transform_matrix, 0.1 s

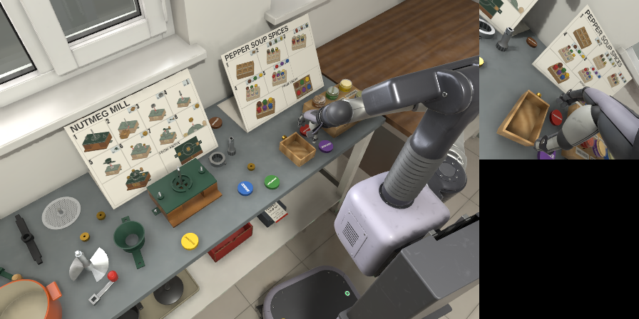R 460 -87 130, 0 -1 -100, 100 0 0, 67, tips 13 -1 104, 20 80 106, 5 79 106, -8 34 55. Base. Camera -172 447 1019, 55 -25 -79, -41 -91 0
matrix: -0.003 1.000 0.003 0.460 1.000 0.003 -0.007 -0.087 -0.007 0.003 -1.000 0.130; gripper: 0.067; thumb: 0.013 -0.001 0.104; index: 0.020 0.080 0.106; middle: 0.005 0.079 0.106; ring: -0.008 0.034 0.055
base: 0.000 0.000 0.000

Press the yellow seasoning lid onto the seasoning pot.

matrix: -0.099 0.995 0.003 0.437 0.995 0.099 -0.006 -0.024 -0.007 0.003 -1.000 0.129; thumb: 0.013 0.000 0.104; index: 0.020 0.080 0.105; middle: 0.005 0.080 0.105; ring: -0.008 0.033 0.055
